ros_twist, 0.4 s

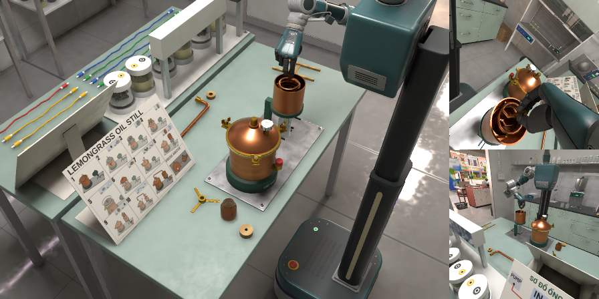R 325 -69 310, 0 0 -100, -17 99 0, 2, tips 15 37 124, 23 54 125, 6 55 125, -10 43 56, -22 42 50. Base. Camera -194 1091 1250, 39 -57 -73, -83 -56 -1

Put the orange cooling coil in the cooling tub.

twist: {linear: {x: 0.003, y: -0.001, z: -0.001}, angular: {x: 0.00, y: 0.00, z: 0.00}}
gripper: {position: 0.000}
thumb: {thumb_x: 0.000, thumb_y: 0.000, thumb_z: 0.000}
index: {index_x: 0.000, index_y: 0.000, index_z: 0.000}
middle: {middle_x: 0.000, middle_y: 0.000, middle_z: 0.000}
ring: {ring_x: 0.000, ring_y: 0.000, ring_z: 0.000}
little: {little_x: 0.000, little_y: 0.000, little_z: 0.000}
cmd_vel: {linear: {x: 0.000, y: 0.000}, angular: {z: 0.000}}
